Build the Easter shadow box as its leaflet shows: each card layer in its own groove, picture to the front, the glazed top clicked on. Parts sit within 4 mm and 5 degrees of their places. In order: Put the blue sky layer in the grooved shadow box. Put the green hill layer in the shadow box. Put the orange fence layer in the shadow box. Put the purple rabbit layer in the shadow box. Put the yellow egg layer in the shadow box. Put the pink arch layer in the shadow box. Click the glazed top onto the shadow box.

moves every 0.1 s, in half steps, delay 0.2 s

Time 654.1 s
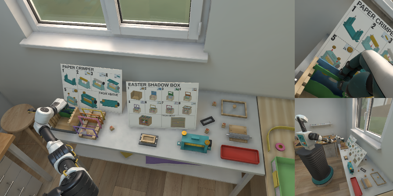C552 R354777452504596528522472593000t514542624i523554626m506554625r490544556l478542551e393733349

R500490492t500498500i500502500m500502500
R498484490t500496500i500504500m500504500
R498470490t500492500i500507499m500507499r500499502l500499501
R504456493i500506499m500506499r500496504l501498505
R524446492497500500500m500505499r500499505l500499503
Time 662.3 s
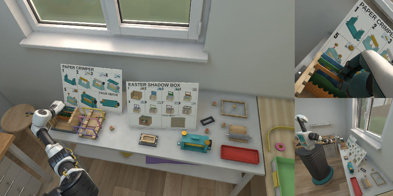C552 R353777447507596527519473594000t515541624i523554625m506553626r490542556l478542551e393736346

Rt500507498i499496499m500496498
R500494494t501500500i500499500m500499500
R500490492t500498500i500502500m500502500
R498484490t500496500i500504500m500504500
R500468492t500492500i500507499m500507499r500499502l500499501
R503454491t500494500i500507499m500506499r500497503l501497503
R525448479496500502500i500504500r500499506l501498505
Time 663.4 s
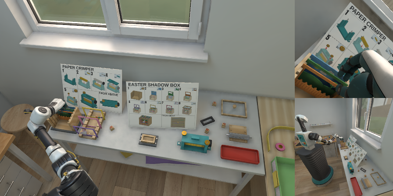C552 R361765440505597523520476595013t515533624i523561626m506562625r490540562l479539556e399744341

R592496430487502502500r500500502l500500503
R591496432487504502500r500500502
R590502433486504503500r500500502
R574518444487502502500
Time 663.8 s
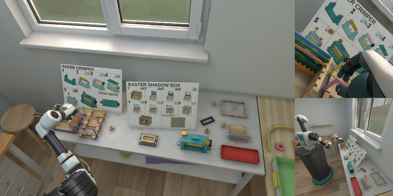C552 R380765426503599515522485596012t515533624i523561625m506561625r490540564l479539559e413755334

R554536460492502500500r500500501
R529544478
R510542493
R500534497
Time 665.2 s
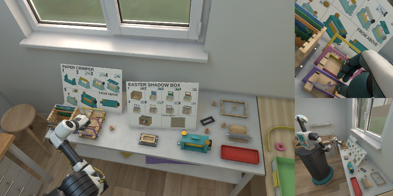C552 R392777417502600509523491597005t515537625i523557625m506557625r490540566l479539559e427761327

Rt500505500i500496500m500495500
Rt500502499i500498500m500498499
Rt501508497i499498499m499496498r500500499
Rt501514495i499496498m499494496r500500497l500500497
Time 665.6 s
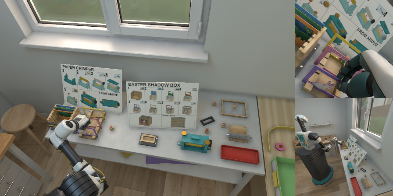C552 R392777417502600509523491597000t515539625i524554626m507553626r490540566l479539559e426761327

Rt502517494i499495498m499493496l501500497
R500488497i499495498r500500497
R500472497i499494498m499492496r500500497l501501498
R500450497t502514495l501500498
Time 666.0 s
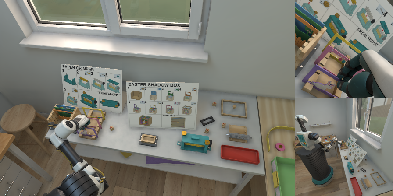C552 R392777417502600509523491597000t515542624i524554625m506554626r490540563l479539557e426761327

R501434499r500500497l500500498
R501418499r500500497l500500498
R499404499
R490398502i498493497m500492496r500501498l500501498
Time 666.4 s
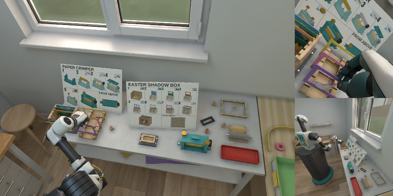C552 R392765417502600509523491597000t515541624i524554625m506553626r490540560l479540554e424759331

R476406511
R457430526
R435466540t501515494r500501499l500501499
R417492551
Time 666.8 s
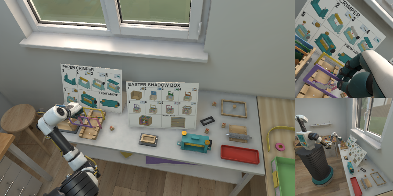C552 R387747420502600509523491597000t515541625i523553625m506553626r490541558l479541552e414752340

R411500554
R411498554r499501499
R414498554
R417498551
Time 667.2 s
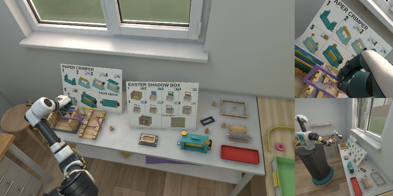C552 R370747432502600508523492597000t515541624i523553625m506553626r490542557l478542551e399741345

R421500549
R438506538
R464518521
R485520508
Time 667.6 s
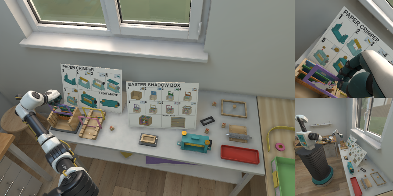C552 R354747442503600508523492597000t515541624i523553625m506553626r490542556l478542551e389728350

hold
R500500497
hold
hold
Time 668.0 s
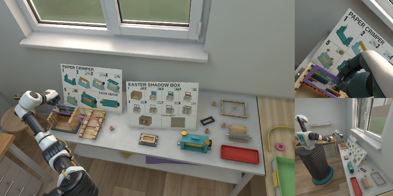C552 R352750443502600509523491597000t515541624i523553625m506553626r490542556l478542551e389727351

R498498496500496500500
R500500494500494500500
R500502494
R501500496501498501500
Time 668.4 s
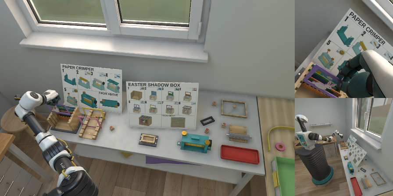C552 R352751443502600509521491597000t515541624i523553625m506553626r490542556l478542551e389728350

R500500497
R500502497
R500506497
R500506497
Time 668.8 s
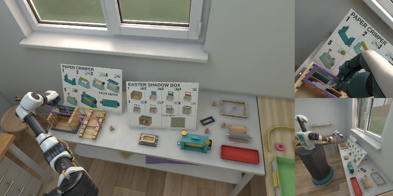C552 R352752443501600509520491597000t515541624i523553625m506553626r490542556l478542551e390729350

R500508497
R500508497
hold
hold
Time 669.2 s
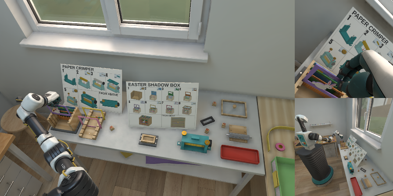C552 R352754443501600509520491598000t515541624i523553625m506553626r490542556l478542551e390729350

hold
R500510494
R500526494
R500542494507500498500
R500548494514500497500
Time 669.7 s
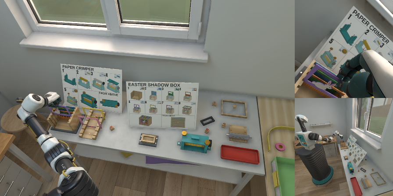C552 R352757443501600509520491597000t515541624i523553625m506553626r490542556l478542551e390730349

R498556493518500495500
R498554493520500496500
R500548494518500498500
R500538494515500498500
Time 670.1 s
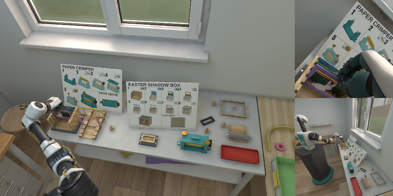C552 R352767442504598518520481596000t515541624i523554625m506553626r490542556l478542551e392737344

R500526497
R500518497
R501508499
Rt501514495r500501499
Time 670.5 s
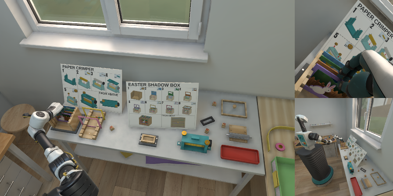C552 R352775442505596526520473594000t515541624i523554625m506553626r490542556l478542551e393739342

R500496497
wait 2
Rt500507498i499496499m500496498
R500494494t500501500i500500501m500499500
R500490492t500498500i500502500m500502500
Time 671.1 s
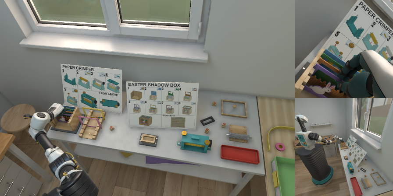C552 R352776442505596526520473594000t515541624i523554625m506553626r490543556l478542551e394740342

R498484490t500496500i500505500m500504500
R498468490t500492500i500509500m500507499r500499502l500499502
R503454494t500493500i500507499r500497503l500498504
R528448502497500500500i500503499m500504499r500498506l500499503
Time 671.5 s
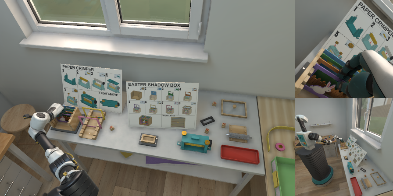C552 R352775441505596526520473594004t515538625i524558626m507558626r490543556l478542551e393740341

R558450511494500500500i500499500m500501500r500499504l501498503
R588466517490502502500i500498500m500499500l501498503
R604486520487502502500r500500502l501499503
R611494522487502502500r500500502
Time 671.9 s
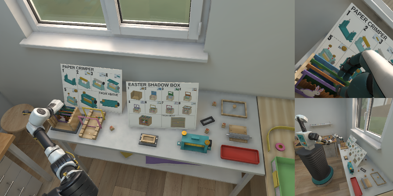C552 R359765443504597524520476595014t515533625i524562625m507562625r490540561l478539555e399742343

R612494520487502502500r500500502l501500502
R611494519487502502500r500500502
R607498518489502500500r500500502l500500501
R587516515490502502500r500500502l500501501
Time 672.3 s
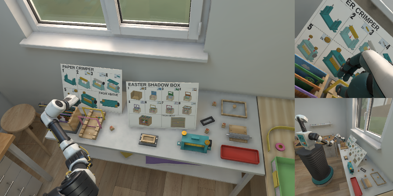C552 R382765447503599515522485596013t515533625i524561625m506561625r490540564l479538558e416746350

R561534511493502502500
R531542505
R510542498
R500532497
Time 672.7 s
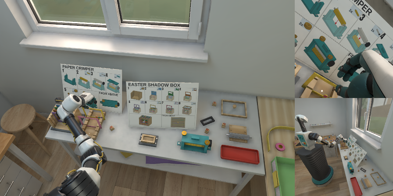C552 R398770450501600508523491597013t515533625i524561625m506561625r490540566l479539560e427746352

R500524497
R500512497
hold
hold
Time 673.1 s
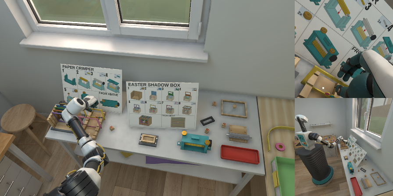C552 R399777450502600508523491597013t515533625i524561625m506561625r490540566l479539560e427748351

hold
Rt500506500i500496500m500495500
hold
Rt500506500i500496500m500494500
Rt500505500i500495500m500494500
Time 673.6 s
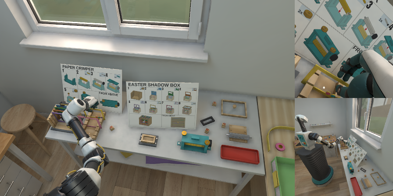C552 R399777450502600509523491597009t515535625i524559625m507559626r490540566l479539560e427748351

Rt500505500m500494500
Rt500502500i500495500m500499500
Rt500504499i500499500m499497499
Rt501510497i499498499m499495497r500500499l500500499
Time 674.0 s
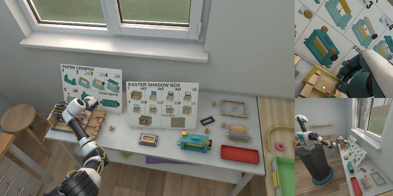C552 R399777450502600509523491597000t515539625i524554625m507553627r490540566l479539560e427748351

Rt502515495i498495498m499492496r500500497l500500497
Rt502516493i498494497m499491495l501500497
R500486497t502516494i499493497r500500497
R500470497r500500497l501501498
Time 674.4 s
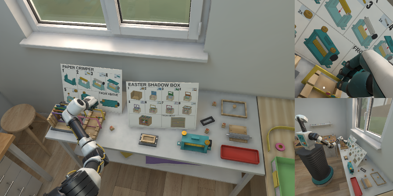C552 R399777450502600509523491597000t515541625i523553625m506553626r490540564l479539557e427748351

R500448497i499494498l501500498
R500432497m500491496r500500497l500500498
R501416499r500500497l500500498
R501402499
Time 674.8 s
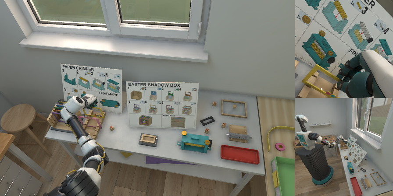C552 R399769450501600509523491597000t515541625i524554625m505553626r490540561l479540555e427746353

R488398495t501515494r500501497l500501498
R469410490
R441436484
R417468477r500501499l500501499
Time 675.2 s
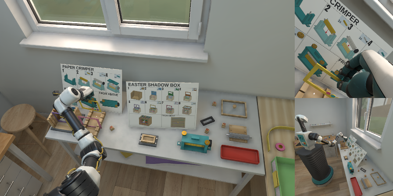C552 R396750450501600509523491597000t515541624i524554625m506553626r490541557l479540552e422741357

R401490471
R397498470
R397498472r499501499l500501499
R397500472
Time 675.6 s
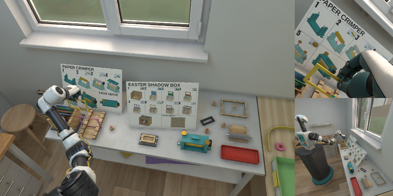C552 R378747445502600508523491597000t515541624i523554625m506552626r490542557l478541551e406737354

R403498472
R408500472
R426504477
R456516486
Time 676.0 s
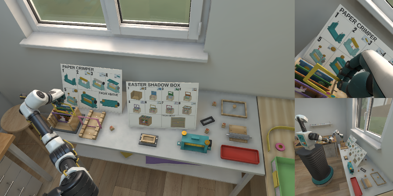C552 R357747440502600508523491597000t515541624i523554625m506552626r490542556l478542551e391731349

R481518494
R496510496
hold
hold
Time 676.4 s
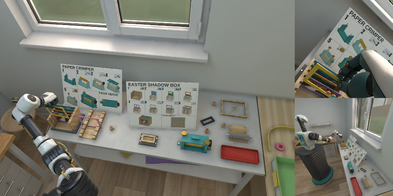C552 R351751438502600508523491597000t515541624i523554625m506552626r490542556l478542551e388730347

hold
R500498497500492500500
R500500497500488500500
R501500499500488500500
R501500499
